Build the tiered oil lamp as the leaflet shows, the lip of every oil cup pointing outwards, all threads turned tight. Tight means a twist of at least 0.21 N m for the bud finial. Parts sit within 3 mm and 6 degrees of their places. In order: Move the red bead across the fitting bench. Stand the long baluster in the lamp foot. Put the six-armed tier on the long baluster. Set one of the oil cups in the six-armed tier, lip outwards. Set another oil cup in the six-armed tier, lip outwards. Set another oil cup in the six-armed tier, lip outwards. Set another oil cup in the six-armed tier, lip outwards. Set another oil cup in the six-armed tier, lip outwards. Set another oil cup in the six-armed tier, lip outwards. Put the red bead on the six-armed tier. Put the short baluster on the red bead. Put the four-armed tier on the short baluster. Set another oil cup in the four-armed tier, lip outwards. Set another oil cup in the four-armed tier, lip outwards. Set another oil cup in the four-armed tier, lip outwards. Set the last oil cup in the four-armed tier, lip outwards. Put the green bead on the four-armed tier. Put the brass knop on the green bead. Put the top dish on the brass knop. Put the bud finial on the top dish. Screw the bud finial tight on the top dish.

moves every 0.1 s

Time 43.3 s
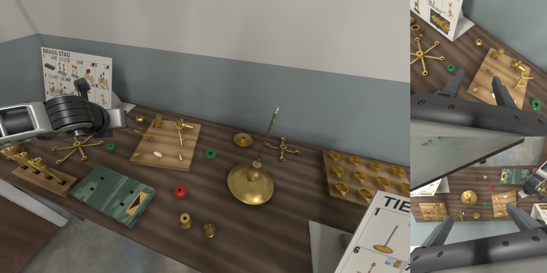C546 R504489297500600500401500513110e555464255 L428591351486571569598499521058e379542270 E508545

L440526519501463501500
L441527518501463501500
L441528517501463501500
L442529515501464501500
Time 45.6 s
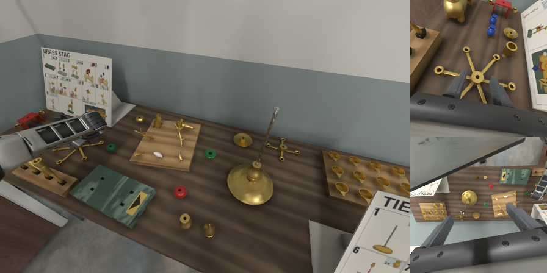C546 R504489297500600500401500513110e555464255 L368627365427565522529500596048e398561287 E508545

L489518503
L494509502
hold
L500500500
hold
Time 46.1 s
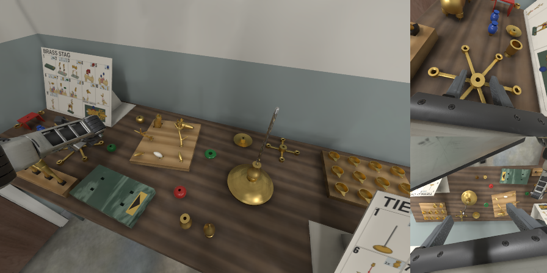C546 R504489297500600500401500513110e555464255 L366630365428565522529500596048e400563289 E508545

hold
hold
L500500500500500500460
L500500500500500500460
L500500500500500500460
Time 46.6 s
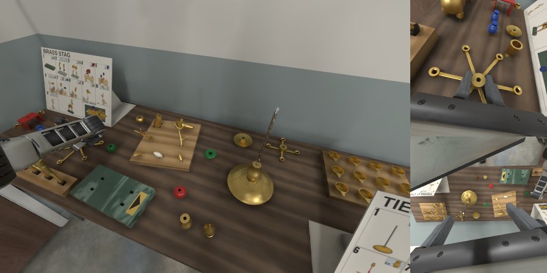C546 R504489297500600500401500513110e555464255 L366630365428565522529500596027e400563289 E508545

L500500500500500500490
L501491500500500500490e495492500
L501476500500500500490
L504461500500502500500
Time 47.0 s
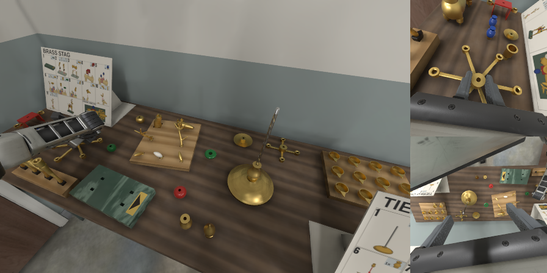C546 R504489297500600500401500513110e555464255 L367624365428566522530500595028e398560288 E508545

L513453498500506500500
L521448497500511500500
L528444496501514500500
L535445494501518500500
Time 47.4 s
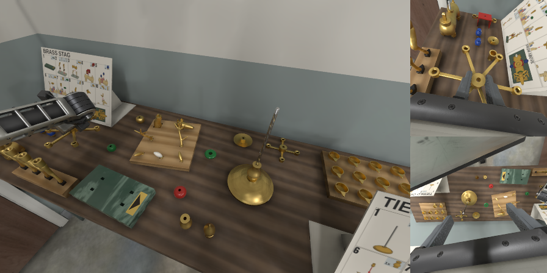C546 R504489297500600500401500513110e555464255 L377602364433566535546500589028e388550281 E508545

L543449492500521500500
L549454491500524501500
L553459491500527501500
L557464490500528500500
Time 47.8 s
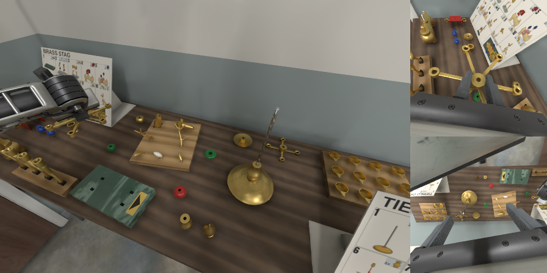C546 R504489297500600500401500513110e555464255 L399584359451566557576501565028e381543273 E508545

L560466489501529500500
L562468488501530500500
L563469488500531500500
L564469487500531500500e499490502
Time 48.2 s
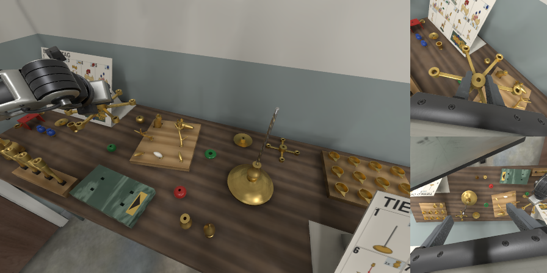C546 R504489297500600500401500513110e555464255 L425571354480566572597501526028e379539270 E508545

L564469486501531500500
L564469485501530499500
L564470485501530499500
L565470484501531500500
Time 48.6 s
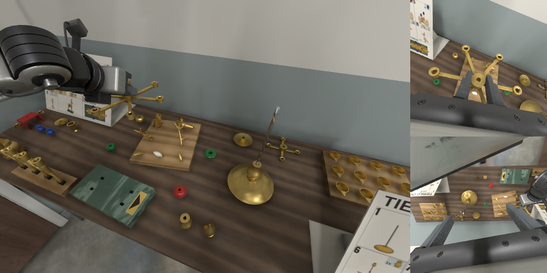C546 R504489297500600500401500513110e554464255 L452558348514566574598500481028e381536275 E508545

L565469483501531500500
L564469482501531499500
L563469482501531499500e520491527
L562469481501531499500
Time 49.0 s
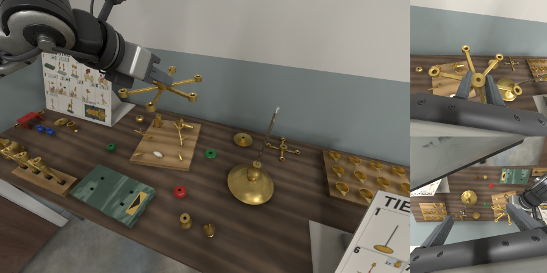C546 R504489297500600500401500513110e554465255 L480546340546566560579500439028e388534286 E508545

L563470480500531499500
L563475479500531499500
L564480479501531499500
L563491478501532499500
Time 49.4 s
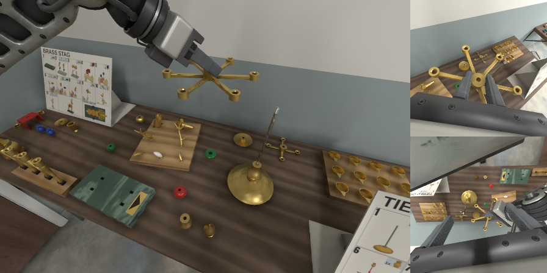C546 R504489297500600500401500513110e555464255 L508536331568566532542500409028e404531300 E508545

L562504477501531500500
L552515480500527499500
L538520485500520499500
L522517492500512499500
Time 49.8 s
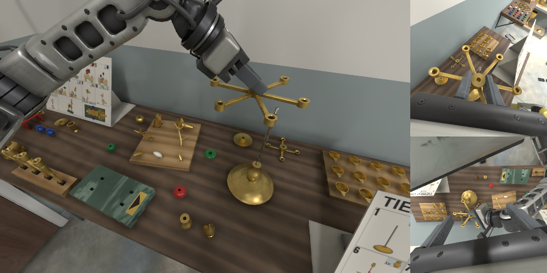C546 R504489297500600500401500513110e554464255 L528543323575565505507500400028e421536308 E508545

L508508497
hold
L499499499
hold
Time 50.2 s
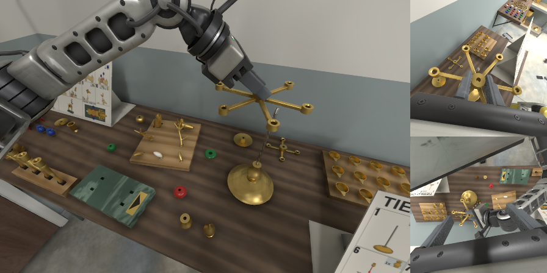C546 R504489297500600500401500513110e555464255 L529544323576565504505500400028e423538309 E508545

L507501500
L520504501
L527506501
L525507500
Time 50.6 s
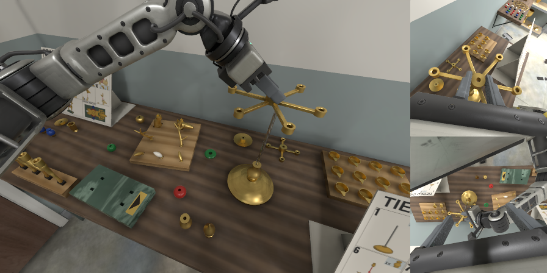C546 R504489297500600500401500513110e554464255 L538547323576565504505500400028e429538311 E508545

L516509500
L507512500
L501518500
L500524500
